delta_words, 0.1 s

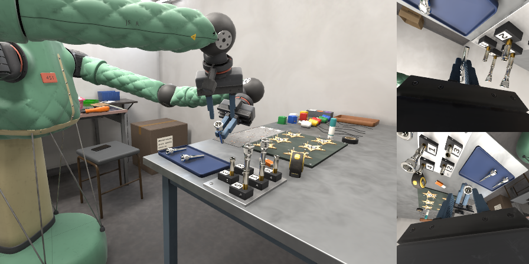R 66 114 632, 15 89 42, -99 11 11, 44. L 74 186 686, -52 57 -64, 82 13 -56, 11. Camera 1106, 0 26 97, 100 -2 0

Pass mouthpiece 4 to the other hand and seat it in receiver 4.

R left 7 down 8 away 10 tipaway 5 tipright 1 L right 2 up 3 near 2 tipnear 3 ccw 1 tipleft 3 close 11
